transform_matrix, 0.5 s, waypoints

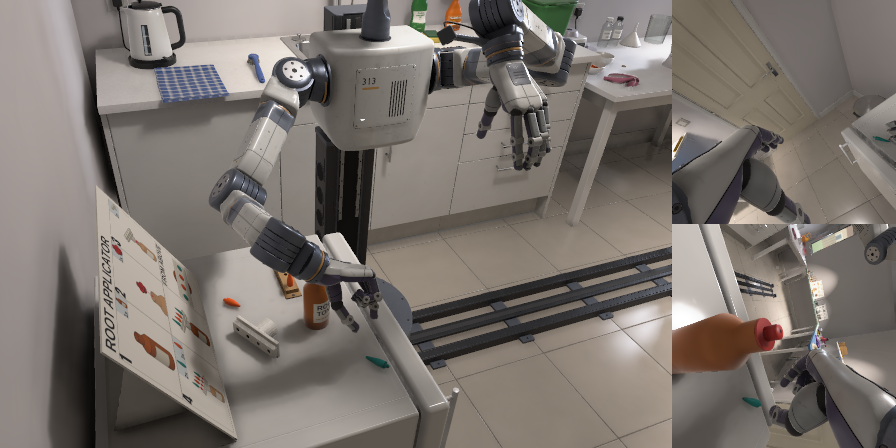R 667 -269 940, 49 24 -84, -33 94 7, 17, tips 15 25 124, 15 69 125, 6 44 74, -10 40 66, -21 39 60. L 625 -17 1226, 0 0 -100, -100 0 0, 96, tips 15 12 123, 21 -106 124, 4 -106 125, -13 -107 122, -28 -104 102. Base. Camera 1301 -581 1638, -76 30 -57, 35 94 3
right matrix: -0.803 -0.335 0.493 0.667 -0.245 0.940 0.238 -0.269 -0.543 0.070 -0.837 0.940; gripper: 0.017; thumb: 0.015 0.025 0.124; index: 0.015 0.069 0.125; middle: 0.006 0.044 0.074; ring: -0.010 0.040 0.066; little: -0.021 0.039 0.060
left matrix: 0.001 -1.000 0.000 0.625 -1.000 -0.001 0.000 -0.017 0.000 0.000 -1.000 1.226; gripper: 0.096; thumb: 0.015 0.012 0.123; index: 0.021 -0.106 0.124; middle: 0.004 -0.106 0.125; ring: -0.013 -0.107 0.122; little: -0.028 -0.104 0.102
base: 0.000 0.000 0.000

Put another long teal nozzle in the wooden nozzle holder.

right matrix: -0.569 -0.554 0.608 0.704 -0.382 0.833 0.401 -0.249 -0.728 -0.004 -0.685 0.864; thumb: 0.015 0.024 0.124; index: 0.015 0.070 0.125; ring: -0.010 0.040 0.065
left matrix: 0.001 -1.000 0.000 0.625 -1.000 -0.001 -0.001 -0.017 0.001 0.000 -1.000 1.226
